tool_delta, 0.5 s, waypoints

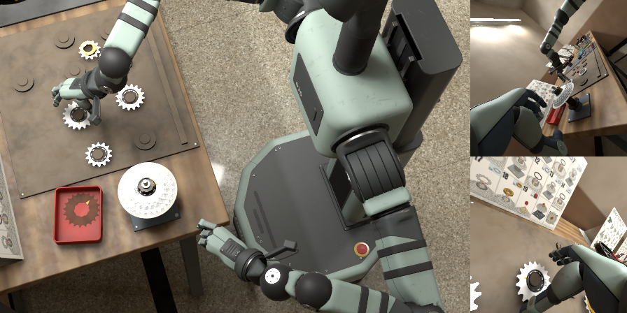R -349 1549 732, -6 99 -12, -93 -2 37, 81, tips 13 -12 103, 17 90 104, 3 92 104, -10 91 102. L -25 1453 396, -38 88 29, 70 48 -53, 31, tips 13 -9 91, 13 -69 91, 5 -37 62, -8 -34 56. Base. Camera 2453, 1 93 37, 100 -1 0

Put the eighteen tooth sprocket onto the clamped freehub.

R497500537500500500500t500500500i500500500m500500500r500501499 L501500500500500500499t500500500i500501499m500500500r500501500 B500500500
